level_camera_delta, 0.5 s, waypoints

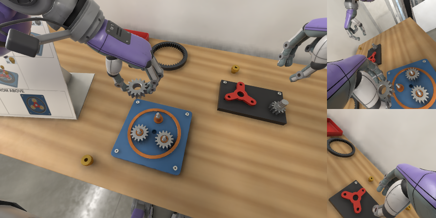R 285 243 247, 0 100 0, 0 0 100, 30, tips 15 24 124, 24 69 125, 6 69 125, -10 40 66. L -59 268 215, -1 100 -1, -100 -1 -4, 42, tips 15 -18 124, 24 -75 125, 6 -75 125, -10 -43 56. Base. Head 15 60. Camera 420, 0 86 50, 100 0 0

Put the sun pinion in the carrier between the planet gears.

R558573484500500500498t500502500i500500500m500499500r500500500 L546570483501500499485t501488498i499506499m500505499r500500500 B500500500
